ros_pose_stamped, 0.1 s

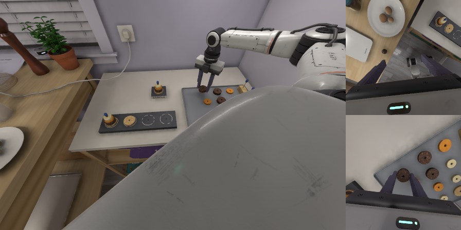R 412 -543 57, 0 0 -100, -98 -22 0, 46. L 427 241 317, 0 0 -100, 0 -100 0, 128. Base. Head -42 53. Camera 125 -50 516, 45 -40 -80, -67 -74 0
right_pose: {position: {x: 0.4115, y: -0.5433, z: 0.0571}, orientation: {x: -0.781, y: 0.625, z: 0.000, w: 0.002}}
right_gripper: {position: 0.0461}
left_pose: {position: {x: 0.4273, y: 0.2412, z: 0.3172}, orientation: {x: 1.000, y: 0.001, z: 0.000, w: 0.000}}
left_gripper: {position: 0.1280}
base: {forward: 0.0000, left: 0.0000, turn_left: 0.000}
head: {pan: -0.733, tilt: 0.925}

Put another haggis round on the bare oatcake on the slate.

right_pose: {position: {x: 0.4228, y: -0.4973, z: 0.0697}, orientation: {x: -0.781, y: 0.625, z: 0.001, w: 0.001}}
right_gripper: {position: 0.0444}
left_pose: {position: {x: 0.4275, y: 0.2414, z: 0.3170}, orientation: {x: 1.000, y: 0.001, z: 0.000, w: 0.001}}
base: {forward: -0.0001, left: 0.0000, turn_left: 0.000}
head: {pan: -0.731, tilt: 0.925}
